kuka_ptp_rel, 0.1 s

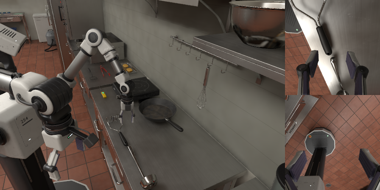R joints 157 0 72 0 -85 0, 564 -247 413, 0 0 -100, 0 -100 0, 96. L joints 151 20 119 -20 -33 127, 470 311 130, 0 -12 -99, 86 50 -6, 55. Torso joints 685. Camera 884 -519 851, -31 81 -51, 93 36 1

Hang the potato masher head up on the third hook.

L: PTP_REL {A1 -0.54, A2 -3.00, A3 1.25, A4 -0.36, A5 0.65, A6 4.84}
